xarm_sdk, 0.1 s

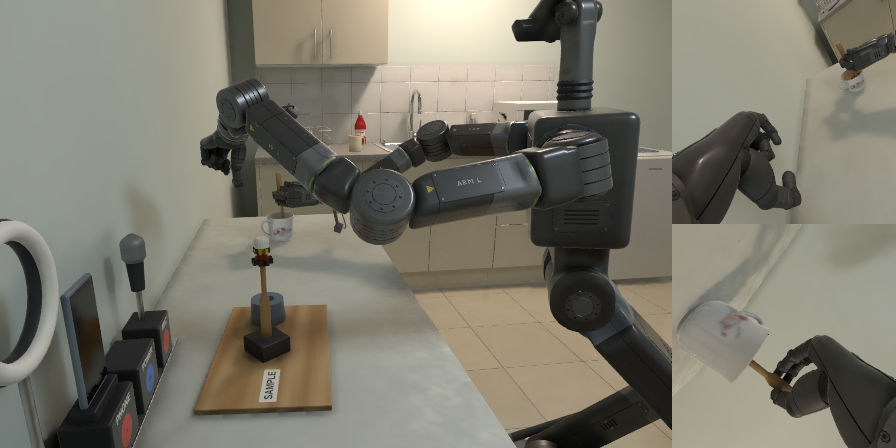R 776 -220 141, 87 -49 0, 49 87 1, 11, tips 16 32 125, 24 58 126, 6 58 126, -10 43 56, -22 42 51. L 677 224 271, 20 -16 -97, -74 63 -25, 25, tips 17 -19 106, 16 -75 108, 7 -44 74, -10 -40 66, -21 -40 59. Base. Camera 146 1078 453, 32 -91 -27, -95 -33 -1
right.set_servo_cartesian([775.6, -219.8, 140.8, 108.7, 89.6, 79.5])
right.set_gripper_position(101)
right.move_thumb(15.6, 31.7, 124.5)
right.move_index(24.3, 58.0, 125.7)
right.move_middle(5.7, 58.3, 125.9)
right.move_ring(-10.0, 42.6, 55.9)
right.move_little(-22.1, 41.9, 50.8)
left.set_servo_cartesian([676.6, 224.0, 270.6, -165.3, 0.1, -130.3])
left.set_gripper_position(220)
left.move_thumb(16.8, -19.4, 106.5)
left.move_index(16.3, -74.6, 107.6)
left.move_middle(6.6, -43.8, 74.0)
left.move_ring(-10.1, -40.5, 65.8)
left.move_little(-21.2, -39.6, 59.0)
base.move(0.0, 0.0, 0.0)

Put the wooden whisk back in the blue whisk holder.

right.set_servo_cartesian([787.7, -223.0, 140.3, 107.4, 89.7, 78.3])
right.set_gripper_position(0)
right.move_thumb(17.5, 53.5, 116.7)
right.move_index(22.5, 47.2, 121.8)
right.move_middle(5.3, 49.1, 121.8)
right.move_ring(-10.1, 42.8, 55.8)
right.move_little(-21.7, 42.0, 50.8)
left.set_servo_cartesian([676.7, 224.0, 270.6, -165.3, 0.1, -130.3])
left.set_gripper_position(222)
left.move_thumb(16.8, -19.3, 106.5)
left.move_index(16.3, -75.3, 107.6)
left.move_middle(6.6, -43.8, 74.1)
left.move_ring(-10.1, -40.5, 65.7)
left.move_little(-21.6, -39.6, 58.5)
